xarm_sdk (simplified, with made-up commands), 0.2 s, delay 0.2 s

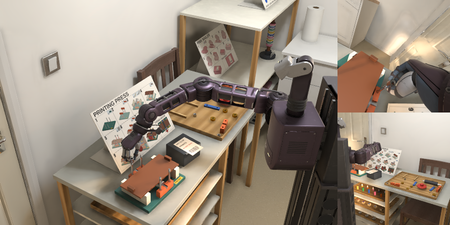R 656 -35 130, 2 7 -100, 71 71 6, 10, tips 12 28 104, 20 50 105, 5 51 104, -9 36 47, -18 35 43. Base. Camera 459 1167 1153, 3 -84 -55, -100 -4 0
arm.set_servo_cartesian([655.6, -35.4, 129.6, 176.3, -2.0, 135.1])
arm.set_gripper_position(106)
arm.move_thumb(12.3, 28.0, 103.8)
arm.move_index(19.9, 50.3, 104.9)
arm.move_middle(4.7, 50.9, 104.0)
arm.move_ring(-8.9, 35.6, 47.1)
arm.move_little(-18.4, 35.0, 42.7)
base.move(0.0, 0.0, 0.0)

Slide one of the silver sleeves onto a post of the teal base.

arm.set_servo_cartesian([656.0, -35.3, 114.0, 176.3, -2.0, 135.1])
arm.set_gripper_position(0)
arm.move_thumb(12.4, 34.8, 101.7)
arm.move_index(19.2, 46.7, 104.2)
arm.move_middle(4.4, 46.3, 102.5)
arm.move_ring(-9.1, 35.8, 46.9)
arm.move_little(-17.8, 34.3, 43.3)
